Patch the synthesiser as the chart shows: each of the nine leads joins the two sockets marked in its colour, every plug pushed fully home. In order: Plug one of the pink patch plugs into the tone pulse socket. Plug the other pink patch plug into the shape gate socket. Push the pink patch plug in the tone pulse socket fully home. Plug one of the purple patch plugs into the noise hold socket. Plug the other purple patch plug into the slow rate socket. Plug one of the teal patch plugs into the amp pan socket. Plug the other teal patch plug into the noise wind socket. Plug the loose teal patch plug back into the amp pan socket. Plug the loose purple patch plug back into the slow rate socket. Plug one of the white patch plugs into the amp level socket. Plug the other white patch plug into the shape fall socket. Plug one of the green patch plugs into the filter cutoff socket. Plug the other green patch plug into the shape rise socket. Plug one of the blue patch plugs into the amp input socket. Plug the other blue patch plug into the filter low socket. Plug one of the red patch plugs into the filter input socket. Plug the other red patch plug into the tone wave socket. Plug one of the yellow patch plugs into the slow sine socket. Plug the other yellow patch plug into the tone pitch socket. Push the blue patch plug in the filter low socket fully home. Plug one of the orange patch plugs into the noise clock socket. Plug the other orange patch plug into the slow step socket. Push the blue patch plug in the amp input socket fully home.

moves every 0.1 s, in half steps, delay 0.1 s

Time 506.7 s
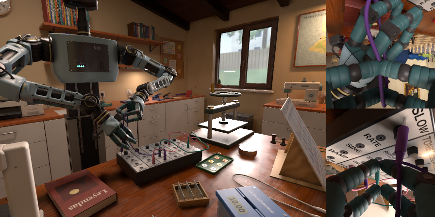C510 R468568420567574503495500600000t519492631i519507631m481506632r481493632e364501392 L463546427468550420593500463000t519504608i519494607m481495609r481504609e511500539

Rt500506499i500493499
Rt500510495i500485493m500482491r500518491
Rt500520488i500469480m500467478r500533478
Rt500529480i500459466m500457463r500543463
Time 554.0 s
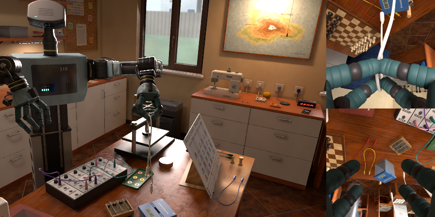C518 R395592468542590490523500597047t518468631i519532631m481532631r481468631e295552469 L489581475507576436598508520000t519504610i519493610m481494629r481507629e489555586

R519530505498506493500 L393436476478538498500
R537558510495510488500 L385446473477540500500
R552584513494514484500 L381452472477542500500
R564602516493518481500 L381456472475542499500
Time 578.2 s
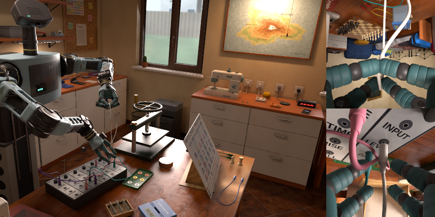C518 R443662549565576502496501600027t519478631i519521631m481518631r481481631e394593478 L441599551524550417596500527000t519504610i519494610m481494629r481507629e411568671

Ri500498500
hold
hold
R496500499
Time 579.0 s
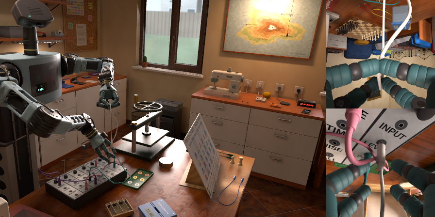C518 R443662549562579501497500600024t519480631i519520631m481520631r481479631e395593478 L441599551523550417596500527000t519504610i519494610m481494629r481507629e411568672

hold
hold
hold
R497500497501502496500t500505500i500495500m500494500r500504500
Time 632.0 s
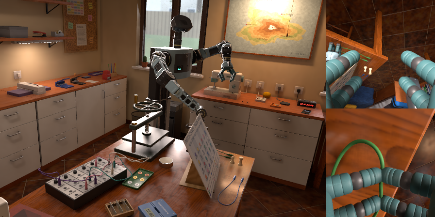C518 R567683645500600499514501599000t519495609i519507609m481505609r481494609e508583661 L624591733504590456600500510048t519532631i519468631m481468631r481532631e634540833

hold
hold
Rt500513489m500492501r500508501
Rm500501505r500500505
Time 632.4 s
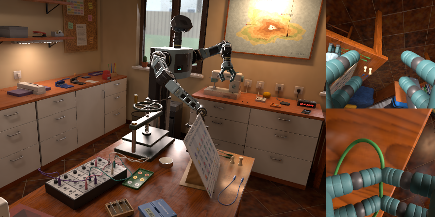C518 R568682645500600500514500599000t519495609i519507609m481505609r481494610e507582660 L624591733504590456600500510048t519532631i519468631m481468631r481532631e634540833

Rm500505506r500496506
Rm500507506r500494506
Rm500507505r500493505
Rm500506505r500494505
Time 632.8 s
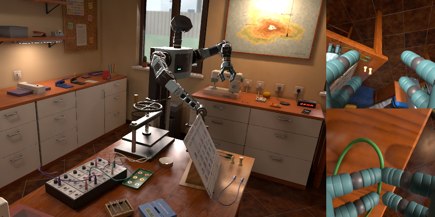C518 R567682645500600500514500599000t519495609i519507609m481510617r481490617e507582660 L624591733504590456600500510048t519532631i519468631m481468631r481532631e634540833

Rm500505505r500494505
Rm500505504r500495504
Rm500505504r500495504
Rm500505504r500495504
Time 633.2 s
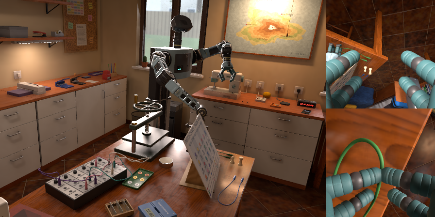C518 R567682645500600500514500599000t519495609i519507609m481517623r481483623e507582660 L624591733504590456600500510048t519532631i519468631m481468631r481532631e634540833

Rm500505504r500495504
Rm500505503r500495503
Rm500505503r500495503
Rm500505503r500495503
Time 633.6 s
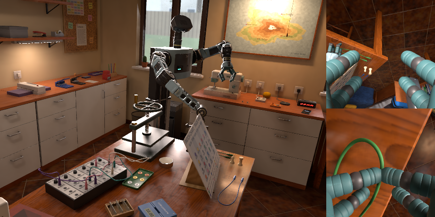C518 R567682645500600500514500599000t519495609i519507609m481523627r481477627e507582660 L624591733504590456600500510048t519532631i519468631m481468631r481532631e634540833

Rm500493502r500507502
Rm500493502r500507502
Rm500492501r500508501
Rm500491500r500510500
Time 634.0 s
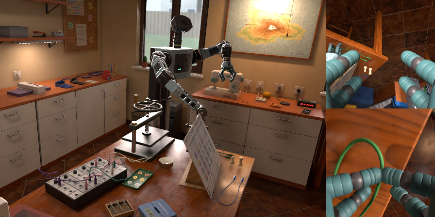C518 R567682645500600500514500599000t519495609i519507609m481519630r481481630e507582660 L624591733504590456600500510048t519532631i519468631m481468631r481532631e634540833

Rm500490499r500511499
Rm500489498r500511498
Rm500490498r500510498
hold
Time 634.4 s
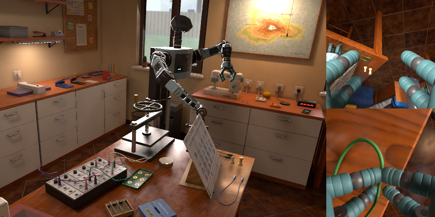C518 R567682645500600500514500599000t519495609i519507609m481508629r481492629e507582660 L624591733504590456600500510048t519532631i519468631m481468631r481532631e634540833

Rr500504499
hold
hold
R507472496e503482497
R517442490e502470492
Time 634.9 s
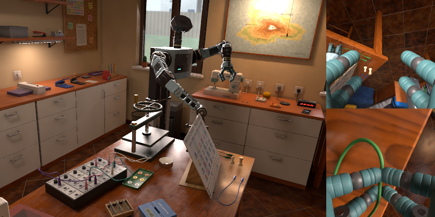C518 R567682645500600500514500599000t519495609i519507609m481507629r481494629e507582660 L624591733504590456600500510048t519532631i519468631m481468631r481532631e634540833

R530414482e507460491
R540400476501500498500e510460493
R550392471500500494500e514460494
R555390466499500489500e512460495
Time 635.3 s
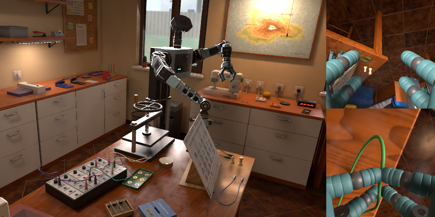C518 R573669642501600500514500599000t519495609i519507609m481507629r481494629e508576659 L624591733504590456600500510048t519532631i519468631m481468631r481532631e634540833

R559390463497500480500
R561390461497500474500
R559390463495500467500
R557390462494500463500
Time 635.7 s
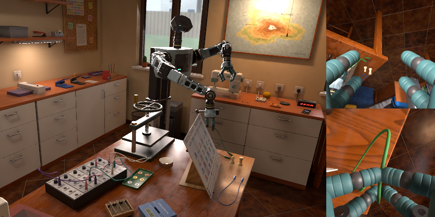C518 R583650636512599498514500599000t519495609i519507609m481507629r481494629e508569658 L625591733504590456600500510048t519532631i519468631m481468631r481532631e634540833

R554388463493500460500
R553388467493500459500e479472494
R549386483495500461500e476468495
R545388502496498463500
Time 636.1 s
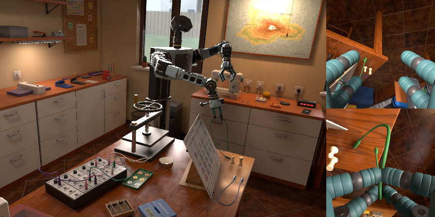C518 R593632629534594495514501599000t519495609i519507609m481507629r481494629e504565656 L624591733504590456600500510048t519532631i519468631m481468631r481532631e634540833

R537388529498496470500
R531388551498494477500
R527388564500494479500
R526390568499494481500
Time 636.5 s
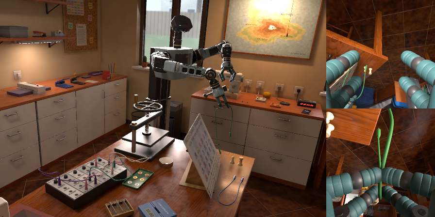C518 R600613634549587494512500599000t519495609i519507609m481507629r481494629e499559656 L624591733504590456600500510048t519532631i519468631m481468631r481532631e634540833

R526390570501494482500e493466502
R526390570501494482500
R526390570501494482500
R526390570499492481500 L498500501
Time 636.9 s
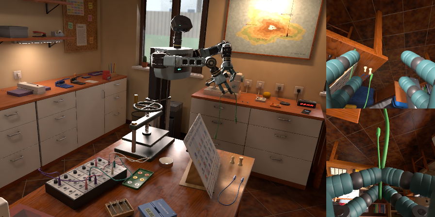C518 R605594645558581495509499600000t519495609i519507609m481507629r481494629e497554656 L624591733504590456600500510048t519532631i519468631m481468631r481532631e634540833

R526390570499492481500 L498514493496500499500
R527396572499492481500 L495532482494502500500
R533406582500492477500e515470506 L494560463488502499500
R538420594501492475500 L492584448484502499500
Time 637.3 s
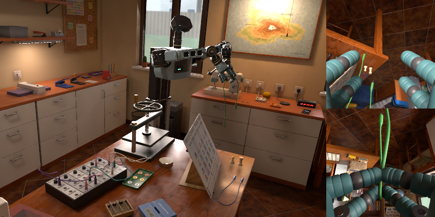C518 R610576657567574497505499600000t519495609i519507609m481507629r481494629e498549657 L624595731504589455600500509048t519532631i519468631m481468631r481532631e635541832

R539432603499490473500 L490602439480504498500
R542438608500490471500 L490610435478504498500
R541440610499488468500 L490610435476504497500
R542442608498488470500e533482509 L490608435478504498500e517550434
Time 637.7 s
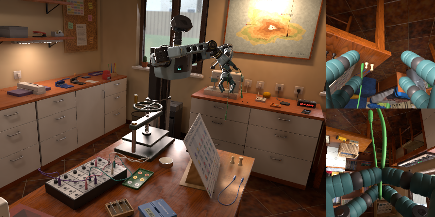C518 R618564674578563501500499600000t519495609i519507609m481507629r481494629e501545658 L623611720504584445600500508048t519532631i519468631m481468631r481532631e638545824

R534452593499490475500 L489592445480504498500e511548439
R527462572500492479500 L489572457484502499500
R514476546 L493544475
L495522490
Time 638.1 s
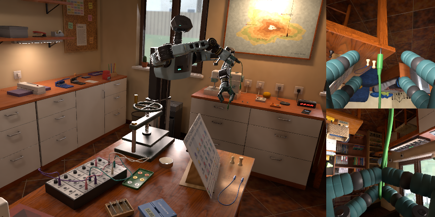C518 R624556688585552504495500600000t519495609i519507609m481507629r481494629e506542660 L622626711504578437600500506048t519532631i519468631m481468631r481532631e640553813

hold
R497498503501500498500
hold
hold
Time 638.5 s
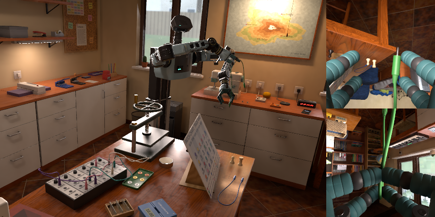C518 R624555690586550505494500600000t519495609i519507609m481507629r481494629e507542660 L622628710504577436600500506048t519532631i519468631m481468631r481532631e641555812

hold
hold
hold
hold
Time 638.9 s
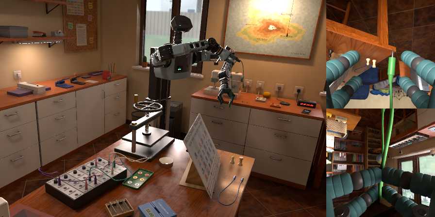C518 R625555690586550505494500600000t519495609i519507609m481507629r481494629e507542660 L622628710504577436600500506048t519532631i519468631m481468631r481532631e641555812

hold
hold
hold
hold
